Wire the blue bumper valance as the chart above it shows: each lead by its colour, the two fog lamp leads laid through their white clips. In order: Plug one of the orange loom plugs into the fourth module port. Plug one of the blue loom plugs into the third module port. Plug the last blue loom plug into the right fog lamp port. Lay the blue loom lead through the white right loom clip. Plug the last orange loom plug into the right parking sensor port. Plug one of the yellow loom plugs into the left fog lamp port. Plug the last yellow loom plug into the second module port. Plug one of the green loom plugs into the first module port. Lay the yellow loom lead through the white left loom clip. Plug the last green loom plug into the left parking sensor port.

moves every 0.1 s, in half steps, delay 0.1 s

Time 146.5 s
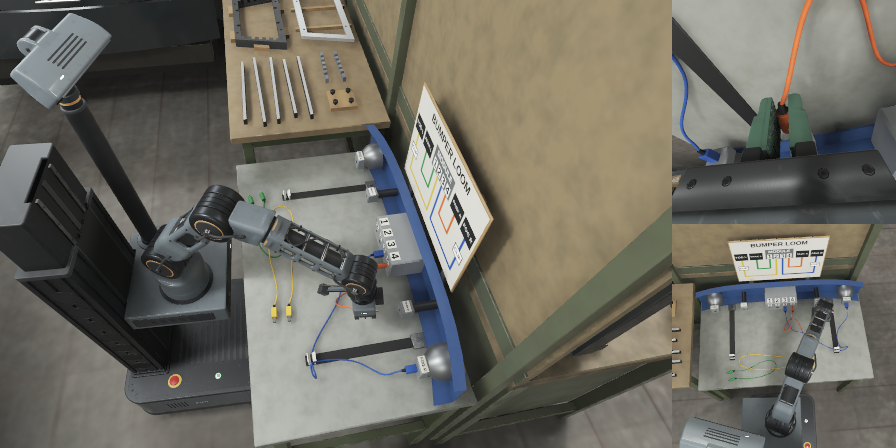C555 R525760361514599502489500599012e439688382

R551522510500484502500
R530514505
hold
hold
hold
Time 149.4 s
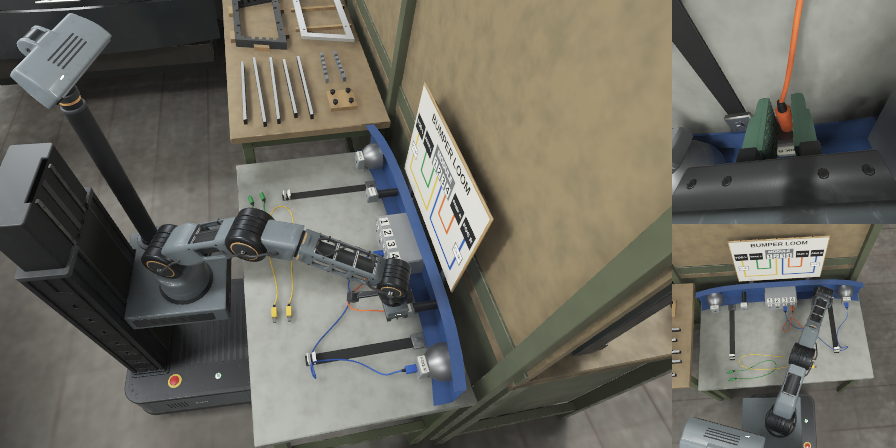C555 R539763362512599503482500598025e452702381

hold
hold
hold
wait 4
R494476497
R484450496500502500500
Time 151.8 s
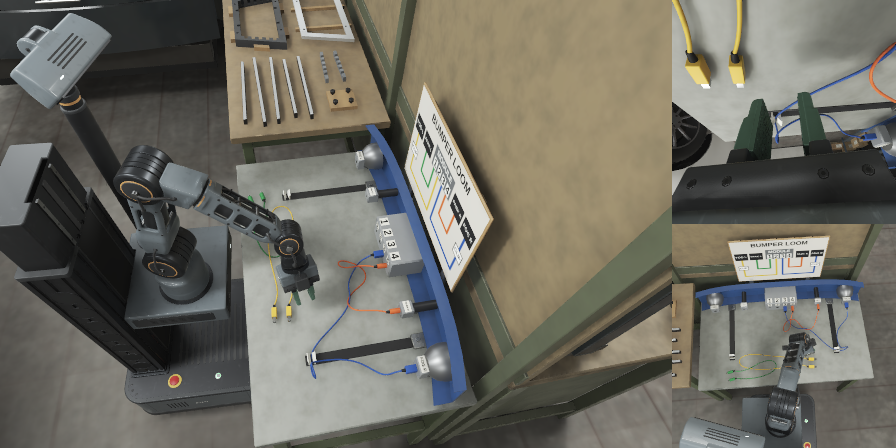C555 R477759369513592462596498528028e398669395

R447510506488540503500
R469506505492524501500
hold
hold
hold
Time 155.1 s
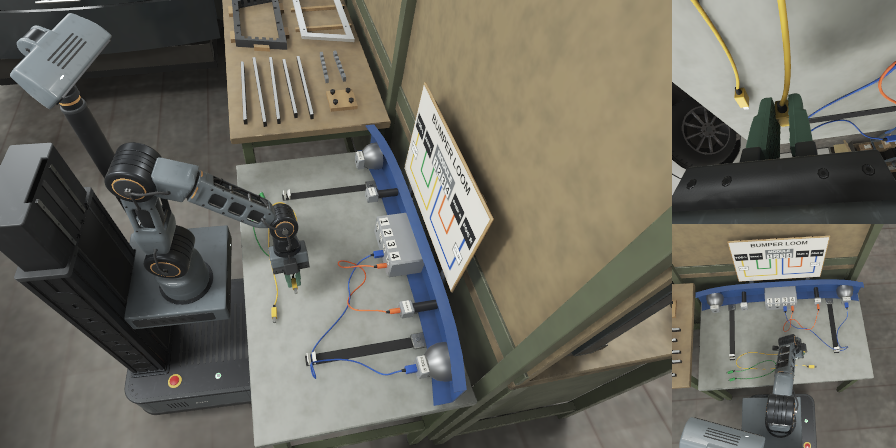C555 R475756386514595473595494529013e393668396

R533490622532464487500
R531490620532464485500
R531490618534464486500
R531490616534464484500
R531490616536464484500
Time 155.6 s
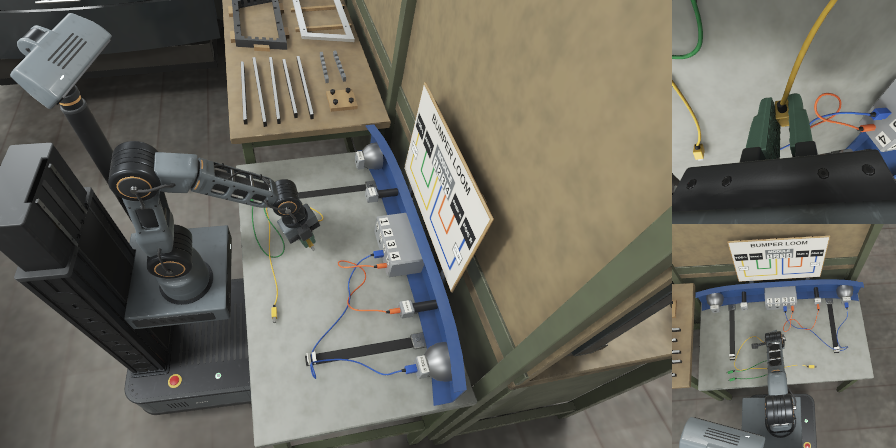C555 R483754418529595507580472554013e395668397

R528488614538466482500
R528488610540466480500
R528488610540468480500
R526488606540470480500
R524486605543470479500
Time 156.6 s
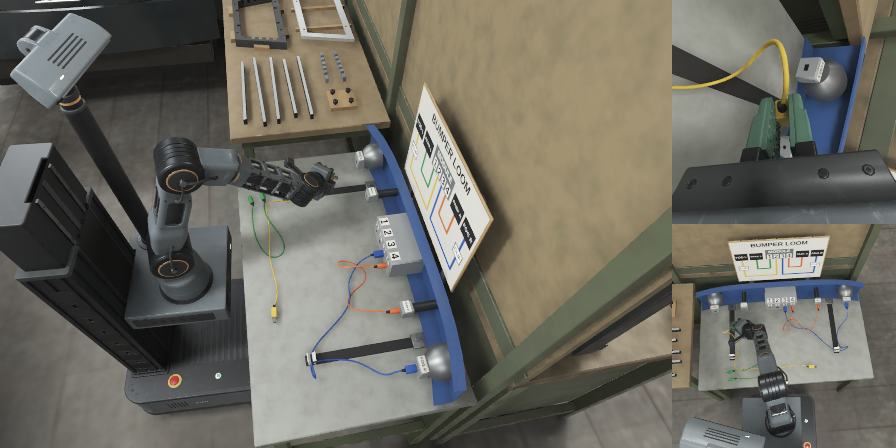C555 R496747474533546582526412539013e418675408

R524486593548484469500
R521486583543488473500
R517490566537492478500
R508494539522496486500
R502500514
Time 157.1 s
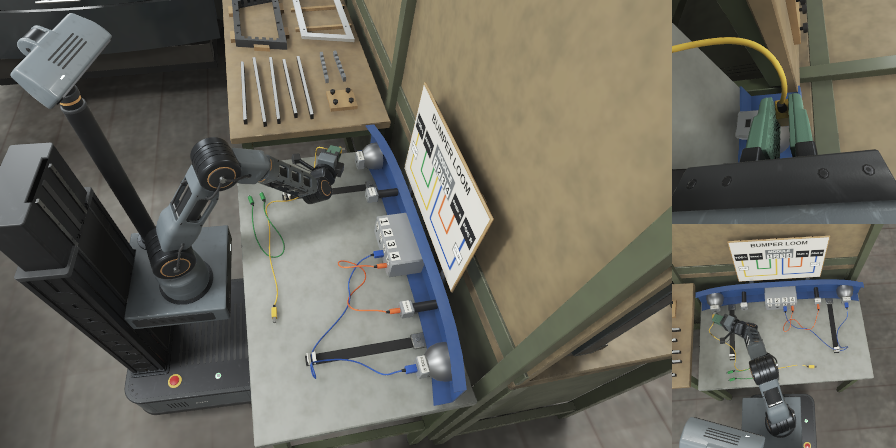C555 R501743495528505596500400506013e431684418

hold
hold
hold
hold
R506520501
R510542501500498500500
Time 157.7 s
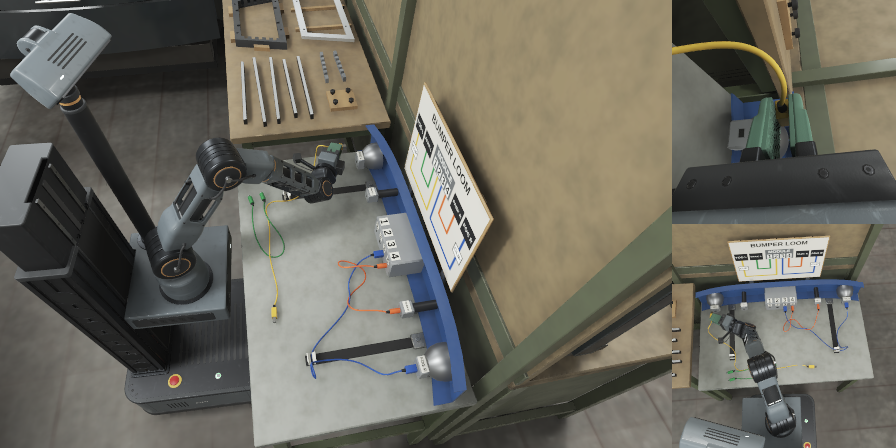C555 R502743496528504596499400504013e432685419

R514556504
R514558504
R516558504
R518554502
R522536502
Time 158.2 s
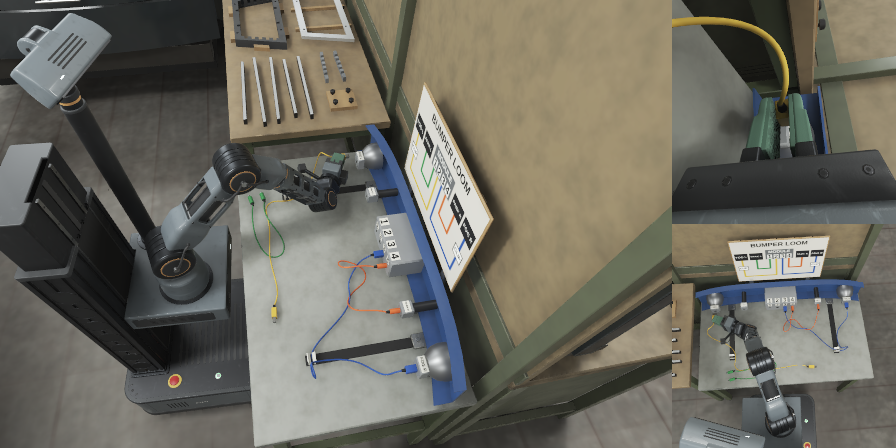C555 R505758497527504596499400504013e441695423

R522518502
R514506502
hold
hold
hold
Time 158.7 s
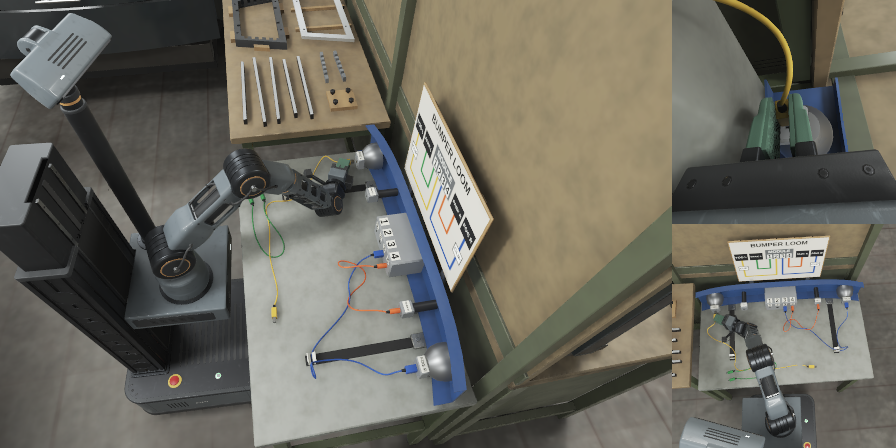C555 R509762497527504596499400504013e444698423

R502500502
R508500503
R512500503
R512500501
R510500501
R512500501
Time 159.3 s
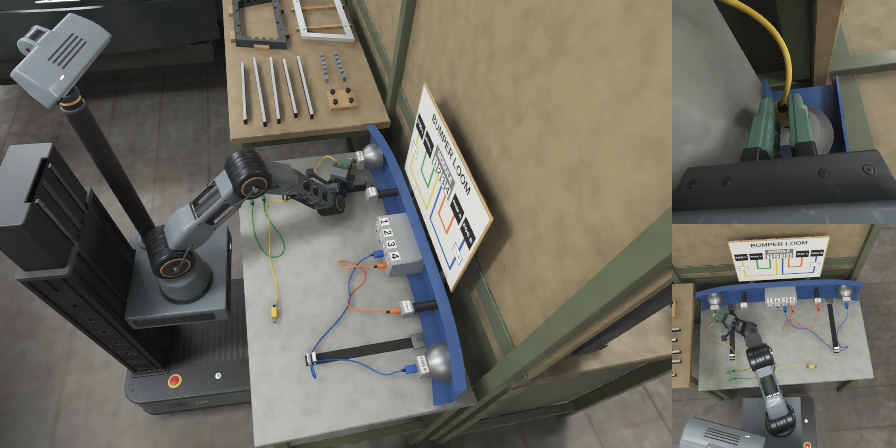C555 R511762498527504596499400504013e445699424

R512500501
R516498504
R518498504
R518498504
R518498504
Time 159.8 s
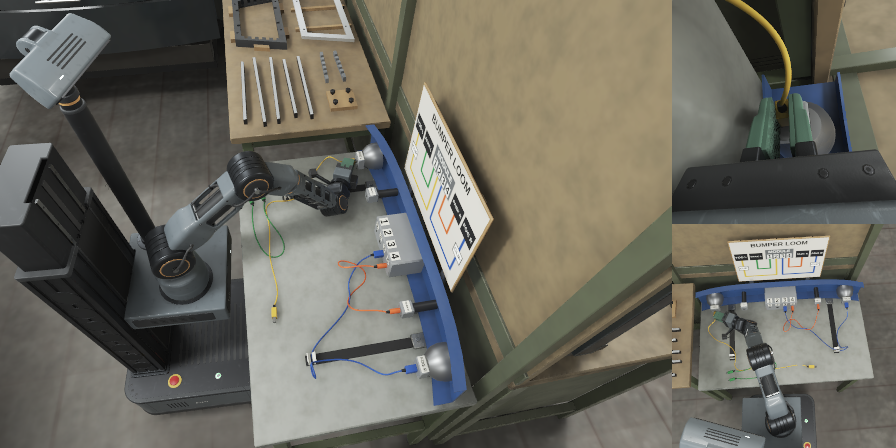C555 R513762498526504596499400504013e446700424

R518498504
hold
hold
hold
R508498503502502500514
R506498501502502500512
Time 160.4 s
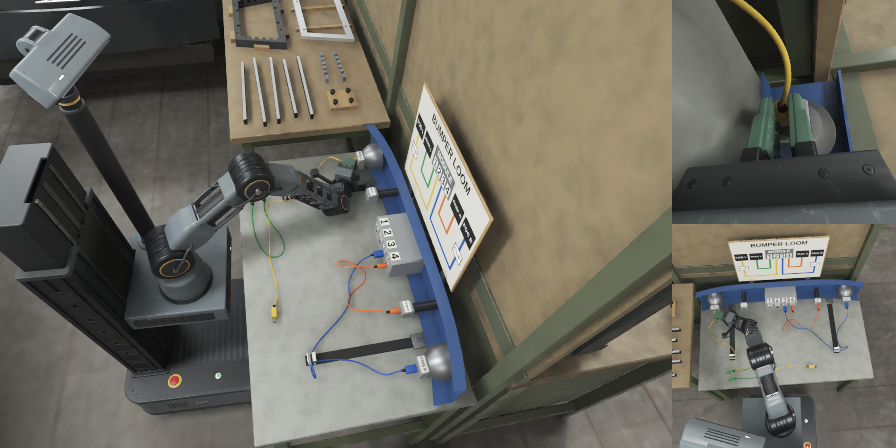C555 R514762498526504596499400504013e447701424

R506498501500502500500
hold
hold
hold
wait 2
R496494481
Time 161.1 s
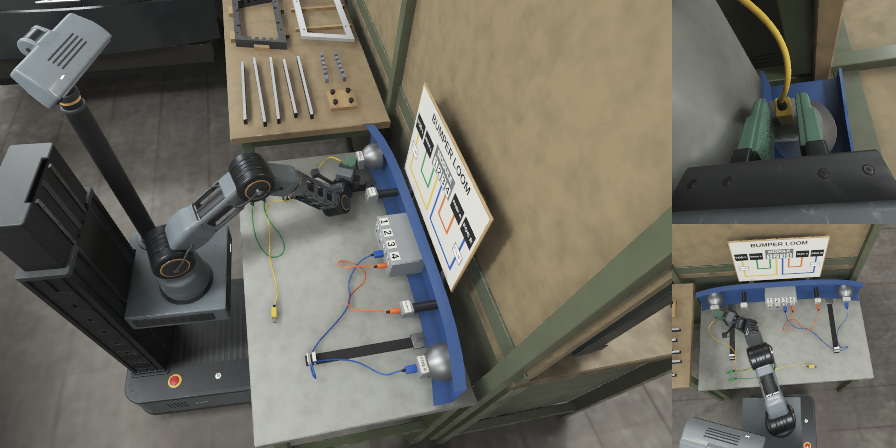C555 R515762498527504596500400504024e447701424

R490486465
R480464462
R473442469
R467428470494500503500
R462430466485502510500
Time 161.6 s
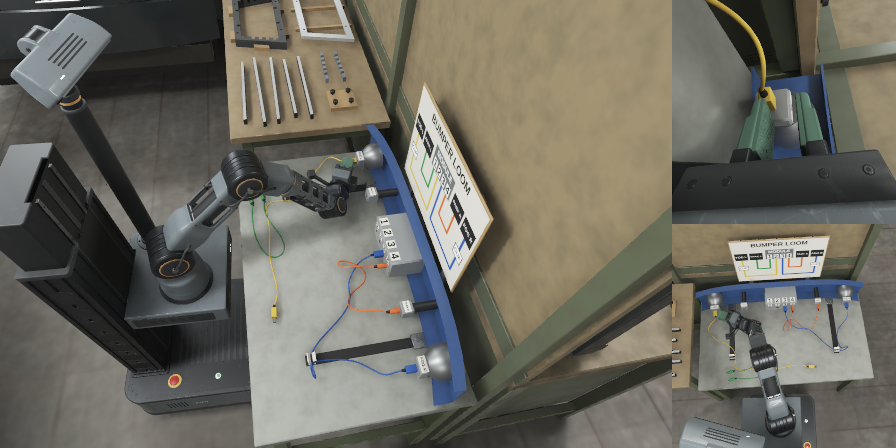C555 R509751489527506596500400506025e439690417

R458454443472508519500
R461486419459512528500
R462506407450516531500
R464516405448520530500
R464520403451524529500
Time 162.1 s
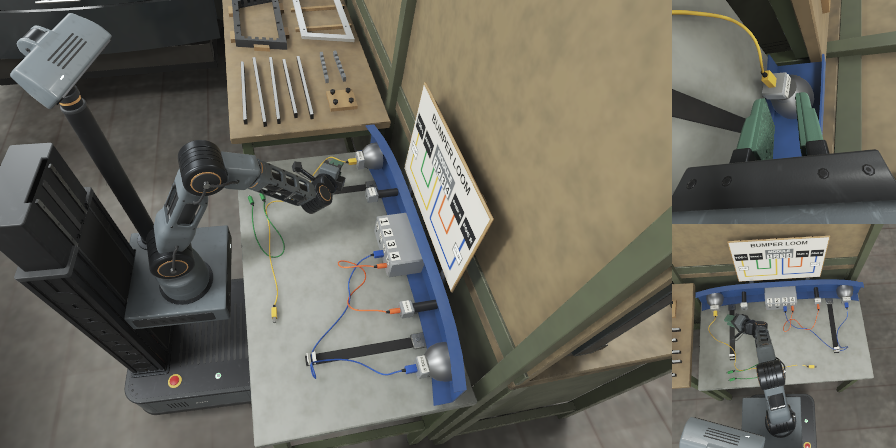C555 R500746471532541586522409535025e418674406

R465518401451526527500
R463518399449528526500
R461518395449532525500
R462516389451534523500
R460514387453536521500
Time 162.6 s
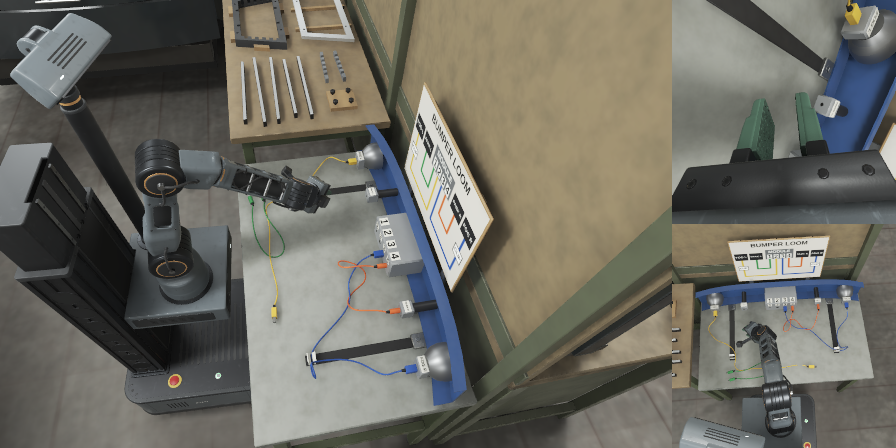C555 R490751445535579550553439559025e400669399

R458516387457536521500
R458516387460536520500
R458516387462536518500
R456514388462538518500
R454514388466538516500
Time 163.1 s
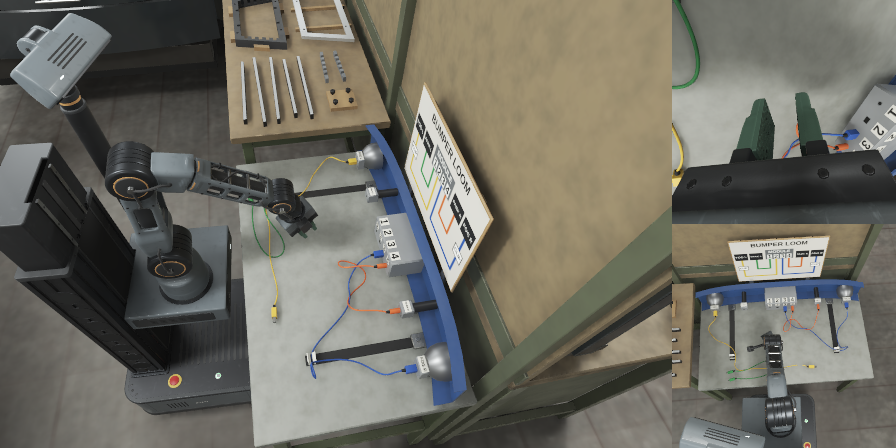C555 R479755415529595507580472553025e389668396

R456514388468536515503
R456514390470536513500
R456514390470536513500
R456512392469536511500
R455512394469534509500
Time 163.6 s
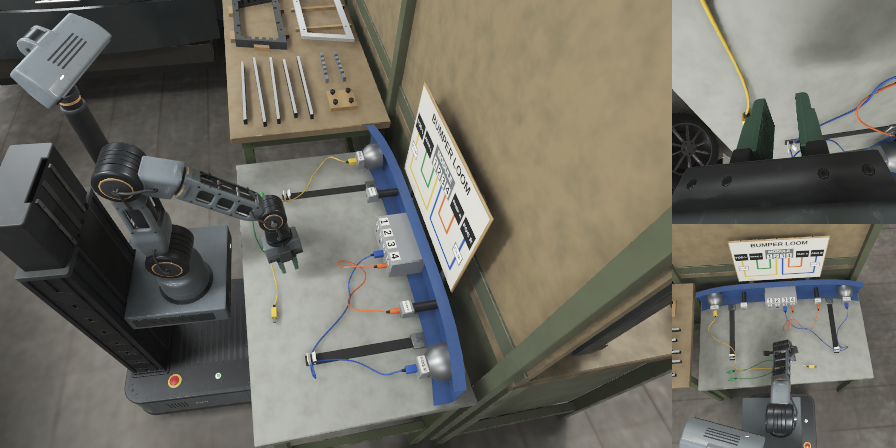C555 R467758386514595474596493529028e386668396

R462510411473528505500
R472508430479522504500
R484504460486512502500
hold
hold
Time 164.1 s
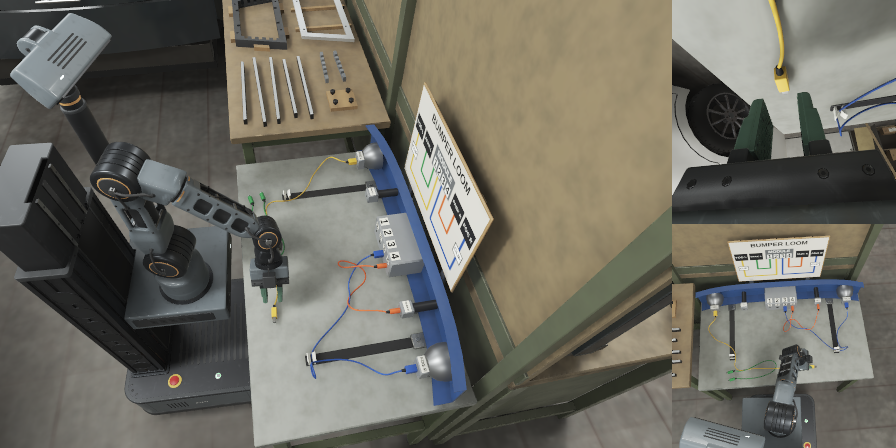C555 R459760368505589455599500510028e387668396

R500500500
R500504498
R501522490
R502540482
R502544484
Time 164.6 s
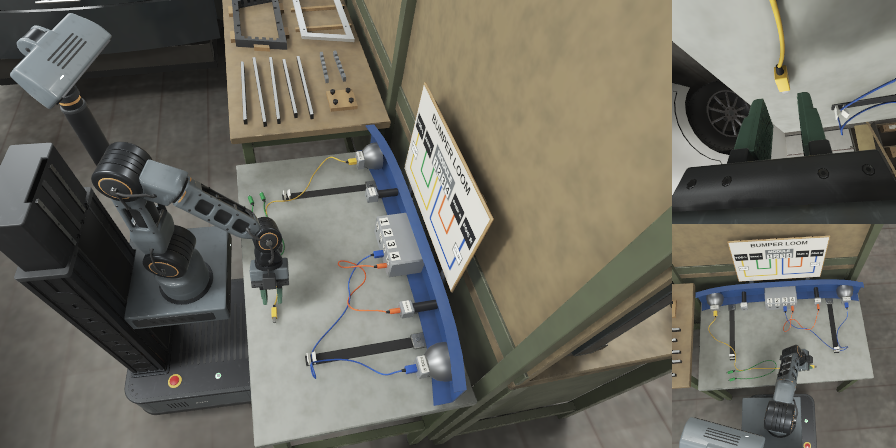C555 R460763367504589455599500510028e391668396

R499540492
R500536496
R500530498
R500518500
hold
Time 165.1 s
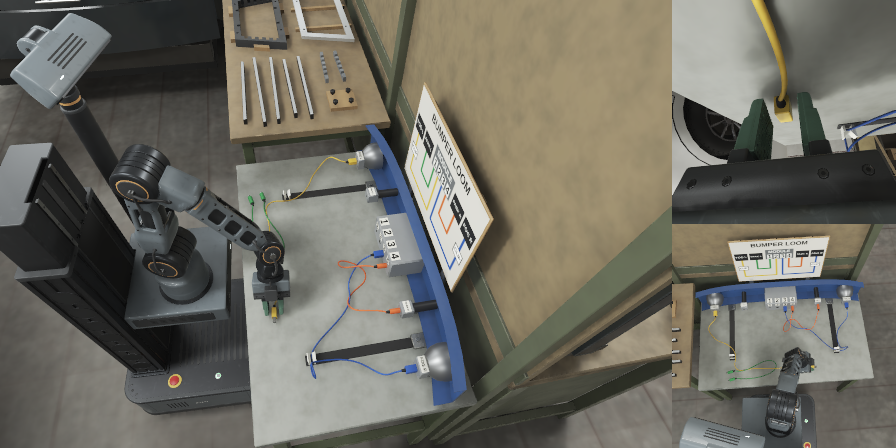C555 R460773365504589455599500510027e398668395

hold
R500502500500500500472
hold
hold
hold
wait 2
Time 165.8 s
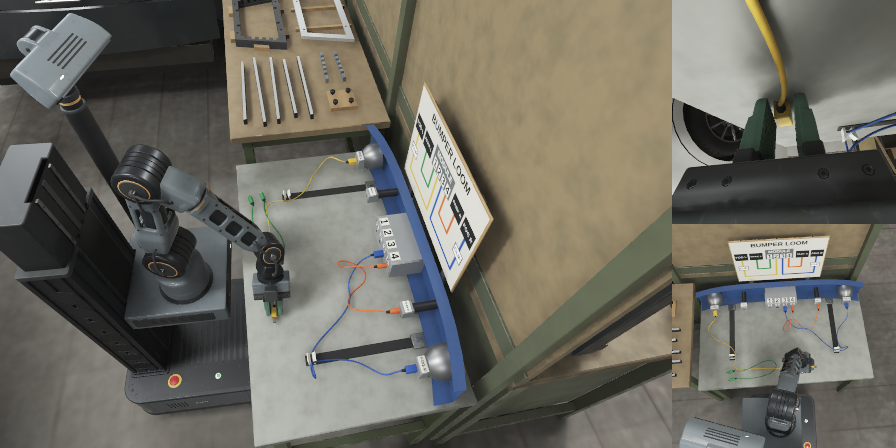C555 R460773365505589455599500510014e398668395

hold
R498502500
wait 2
R498474500
R502446502500496502500
R518426516498482502500
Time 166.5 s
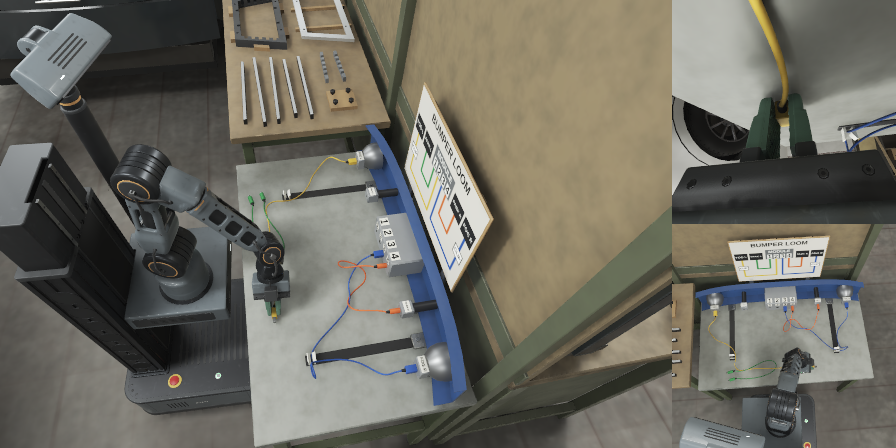C555 R460769365505589455599500510013e393668396

R537428530494466503500
R550448542489452505500
R559472549487442507500
R564484553483438506500
R566488554479438506500
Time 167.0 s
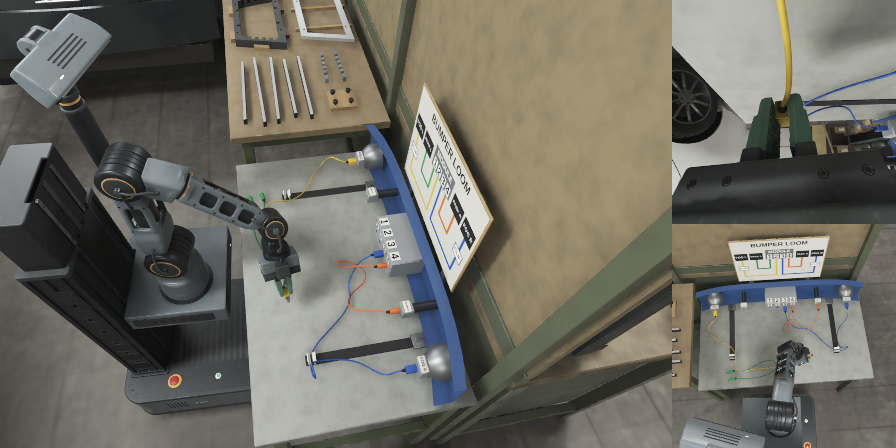C555 R471755375519586452588507548013e390668396

R565490551473440507500
R563492551469444507500
R561492551463446508500
R561492549457450509500
R559494547449454510500
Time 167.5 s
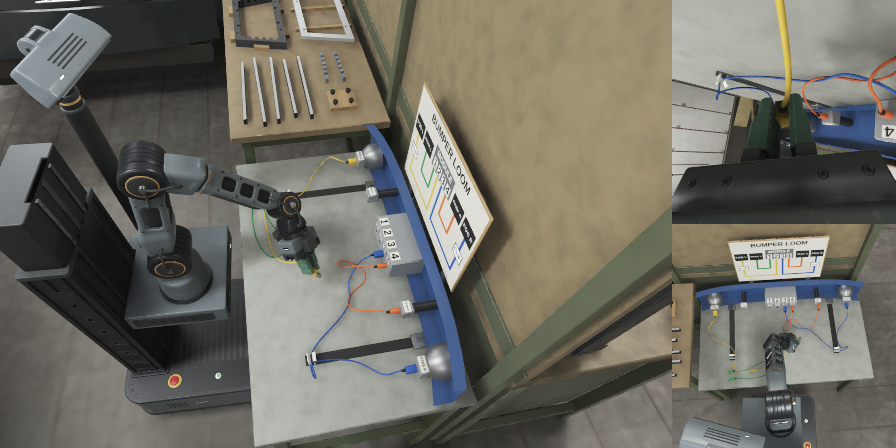C555 R488753389540573445551532580013e401669400

R559496547445458510500
R557498547442464512500
R555500544438470513500
R553500544436474515500
R551500544434478515500
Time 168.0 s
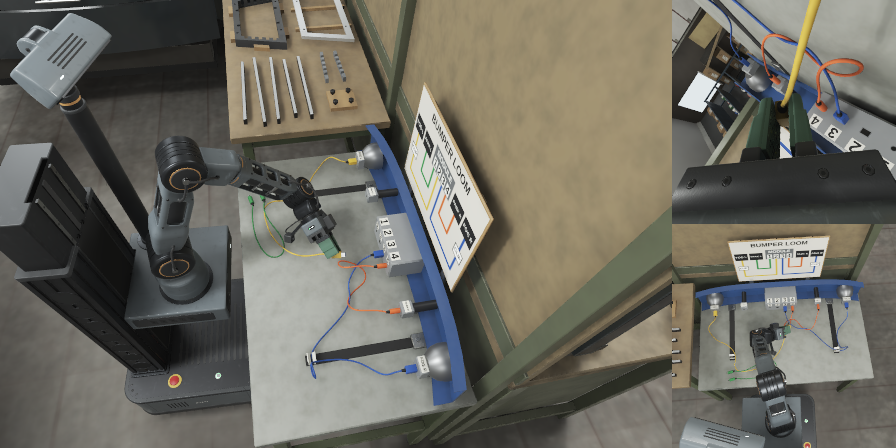C555 R503752401555544429519576562013e419676411

R551500544434484515500
R549502544434488517500
R542502537442492516500
R533500530454496511500
R518500516475498505500
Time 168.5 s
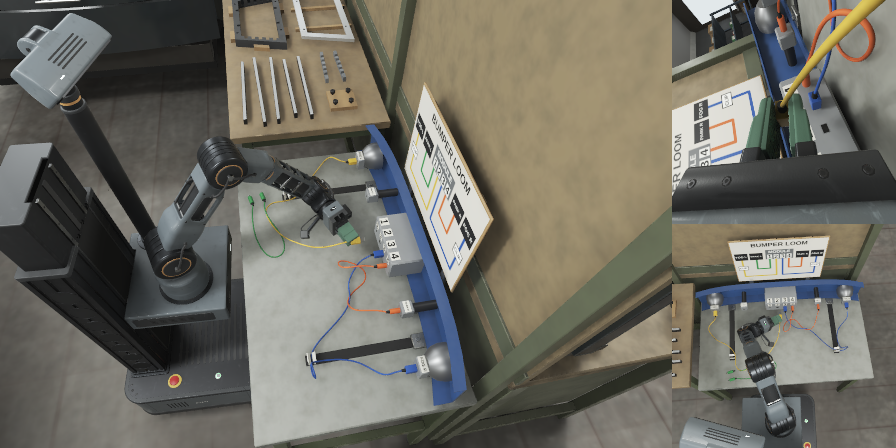C555 R516752413560507420500600508013e435689423

R506500505492498503500
hold
R500500498500500500500
R502504500
R508518501
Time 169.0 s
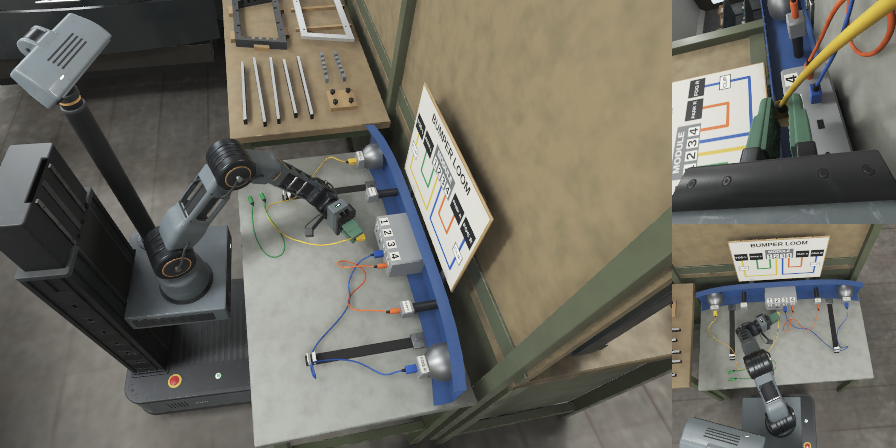C555 R517752414560504420499600504013e436690424

R514532502
R520542502
R524542505
R526530505
R524514503
